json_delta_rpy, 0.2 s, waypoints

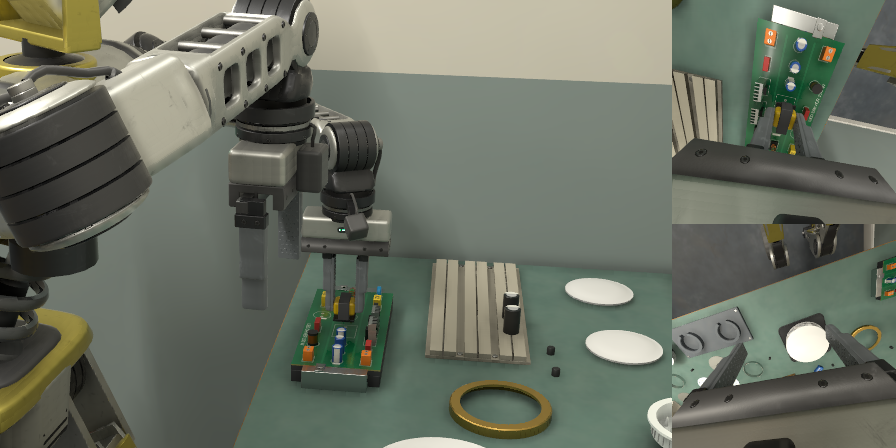R 313 -137 1070, 0 0 -100, 0 100 0, 110. L 305 262 868, 0 0 -100, -100 -8 0, 27. Base. Camera 527 -961 1411, -18 93 -33, 98 20 2

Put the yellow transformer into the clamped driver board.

{"right": {"position": {"x": 0.0, "y": 0.0, "z": 0.1}}, "left": {"position": {"x": 0.0, "y": 0.0, "z": -11.0}, "rotation": {"roll": -0.1, "pitch": -0.1, "yaw": -0.1}, "grip": 0.00}}
